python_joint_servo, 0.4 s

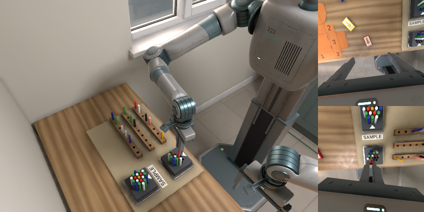R joints 64 23 -79 103 67 -96 89, 546 -54 186, -1 -1 -100, -20 -98 1, 11. L joints 76 55 -83 117 -99 90 -119, 529 295 272, 0 0 -100, 0 -100 0, 128. Torso joints 945. Base. Camera 944 355 1049, -39 -56 -73, -82 58 -1
right.servo_j([1.120, 0.394, -1.381, 1.799, 1.173, -1.675, 1.552])
right.gripper.move(0.011)
left.servo_j([1.329, 0.966, -1.445, 2.042, -1.728, 1.565, -2.074])
left.gripper.move(0.128)
torso.move(0.945)
base.move(0.000, 0.000, 0.000)

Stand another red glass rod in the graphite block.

right.servo_j([1.053, 0.387, -1.415, 1.739, 1.095, -1.605, 1.513])
right.gripper.move(0.000)
